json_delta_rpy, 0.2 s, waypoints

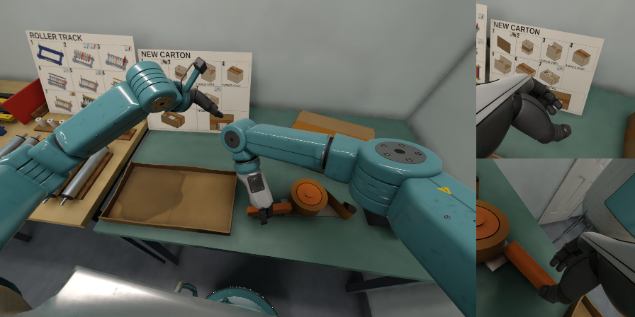R 386 0 64, 7 -7 -99, -88 -47 -3, 38, tips 15 20 124, 21 73 125, 4 73 125. L 573 171 223, 30 -61 -73, -76 -62 21, 30, tips 15 -24 125, 21 -69 125, 4 -69 125. Base. Head 12 52. Camera 150 16 573, 60 13 -79, 21 -98 0

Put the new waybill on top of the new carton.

{"right": {"position": {"x": -5.0, "y": -0.1, "z": 29.1}, "rotation": {"roll": -0.1, "pitch": 0.5, "yaw": -4.1}, "thumb": {"thumb_x": 0.2, "thumb_y": 0.2, "thumb_z": 0.0}, "index": {"index_x": 0.0, "index_y": 0.1, "index_z": 0.0}, "middle": {"middle_x": 0.0, "middle_y": -0.8, "middle_z": 0.0}}, "left": {"position": {"x": -0.1, "y": 0.0, "z": -0.2}, "grip": 0.30, "thumb": {"thumb_x": 0.2, "thumb_y": 0.0, "thumb_z": 0.1}, "middle": {"middle_x": 0.0, "middle_y": -0.2, "middle_z": 0.0}}, "head": {"pan": -0.1, "tilt": -0.1}}
